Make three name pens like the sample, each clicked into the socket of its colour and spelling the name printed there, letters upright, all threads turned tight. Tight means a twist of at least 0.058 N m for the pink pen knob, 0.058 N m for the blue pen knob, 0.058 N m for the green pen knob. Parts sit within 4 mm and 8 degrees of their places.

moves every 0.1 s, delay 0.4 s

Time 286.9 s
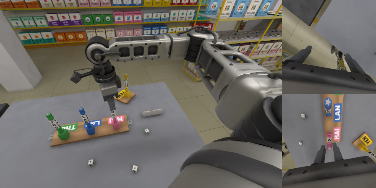C541 R471587330500600500448500586025e542532341 L375578234500600500577500564110e390530164

R500500500500444500500e501499500
R500500500500444500500
R500500500500444500500
R500501500500443500500
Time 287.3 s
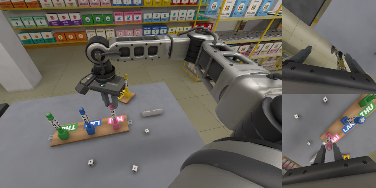C541 R471586330500600501402500519025e543533341 L375578234500600500577500564110e390530164

R500500500500443500500
R500500500500444500500
R500500500500448500500e499497500 Le500500501
R500500500501467500500
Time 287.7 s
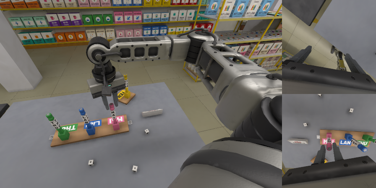C541 R471587330499600500419500441025e543534341 L375578234500600500577500564110e390530164

R500499500501487500500
hold
hold
R499500500500501500475
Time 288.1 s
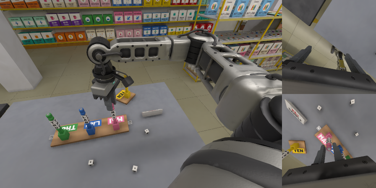C541 R471587330499600500479500402025e543534341 L375578234500600500577500564110e390530164

hold
hold
hold
R500500499500503500500
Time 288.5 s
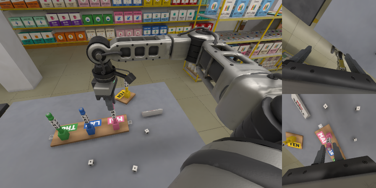C541 R471587330499600500499500400025e543533341 L375578234500600500577500564110e390529164

R500501499500523500500
R500501500500544500500
R500501500499554500500
R500501500500556500500
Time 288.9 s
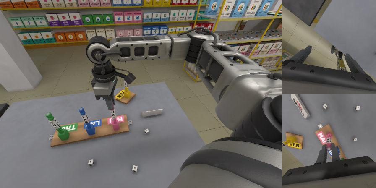C541 R471587330499600500498500400015e543533341 L375578234500600500577500564110e390529164

R500501500500557500500e500498500 Le500500501
R500501500500557500500
R500501500500556500500
R500501500500556500500
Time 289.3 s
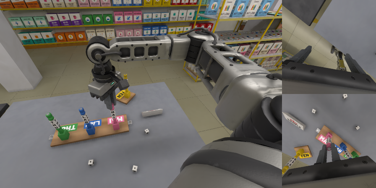C541 R471587330500600500448500415015e543533341 L375578234500600500577500564110e390529164

R501501500500557500500
R501501500500557500500e502499500
R501501500500556500500
R501501500500556500500
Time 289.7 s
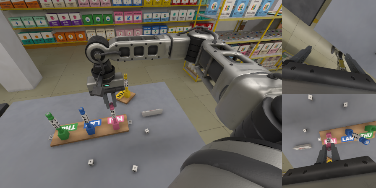C541 R471586330500600501404500471015e542533341 L375577235500600500577500564110e390529164

R501501500500557500500
R501501500500557500500e501499500
R501501500500556500500
R501501500500556500500
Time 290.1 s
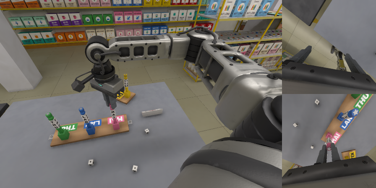C541 R471586330500600501420500560015e542533341 L375578235500600500577500564110e390529164

R501501500500557500500
R501501499500557500500e501498500 Le500500501
R501501499500556500500
R501501499500556500500
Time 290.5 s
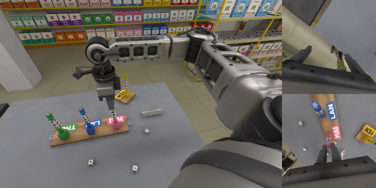C541 R471587330500600500490500600015e542533341 L375578234500600500577500564110e390529164

R501501499500557500500
R501501499500557500500
R501501499499556500500e501498500
R500501499499556500500 Le500502499
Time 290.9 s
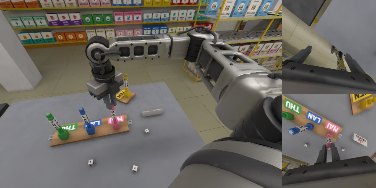C541 R471586330500600500567500574015e543532341 L375578234500600500577500564110e390529164

R500501499500556499500
R500501499500556499500e499499500
R500501499499556500500
R500501499499553500500
